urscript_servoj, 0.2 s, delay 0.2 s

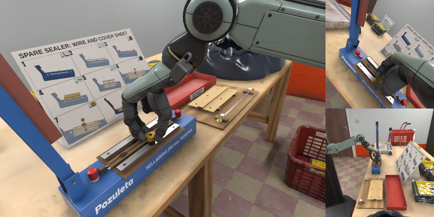R joints -89 7 98 -6 -70 10, 91 550 99, 0 -1 -100, 18 98 -1, 15, tips 20 38 148, 31 72 150, 8 72 149, -13 49 70. Torso joints 758. Base. Camera -239 406 352, 83 28 -48, 27 -96 -9
servoj([-1.5523, 0.1284, 1.7169, -0.1037, -1.2185, 0.1707])
rq_move(221)
set_thumb([0.020, 0.038, 0.148])
set_index([0.031, 0.072, 0.150])
set_middle([0.008, 0.072, 0.149])
set_ring([-0.013, 0.049, 0.070])
set_torso([0.758])
set_base([0.000, 0.000, 0.0000])

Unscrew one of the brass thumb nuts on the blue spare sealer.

servoj([-1.4208, 0.1708, 1.6611, 0.2821, -1.2540, -0.4516])
rq_move(253)
set_thumb([0.021, 0.050, 0.144])
set_index([0.029, 0.066, 0.147])
set_middle([0.008, 0.067, 0.147])
set_ring([-0.013, 0.052, 0.068])
set_base([0.000, 0.000, 0.0001])
